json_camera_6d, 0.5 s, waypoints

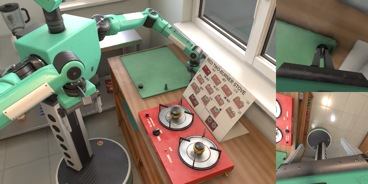R -180 87 798, 5 76 65, -73 48 -49, 110. L 379 -91 1650, 6 76 65, 48 55 -69, 11. Base. Camera 1055, -6 -76 -65
{"right": {"position": [-0.180, 0.087, 0.798], "rotation": [0.686, 0.447, -0.575, -0.726, 0.479, -0.494], "gripper": 0.110}, "left": {"position": [0.379, -0.091, 1.650], "rotation": [0.877, -0.350, 0.329, 0.477, 0.549, -0.687], "gripper": 0.011}, "base": [0.000, 0.000, 0.000]}

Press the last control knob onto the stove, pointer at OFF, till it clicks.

{"right": {"position": [-0.181, 0.086, 0.798], "rotation": [0.686, 0.447, -0.574, -0.726, 0.479, -0.494], "gripper": 0.110}, "left": {"position": [0.377, -0.113, 1.632], "rotation": [0.877, -0.350, 0.329, 0.477, 0.549, -0.687], "gripper": 0.000}, "base": [0.000, 0.000, 0.000]}
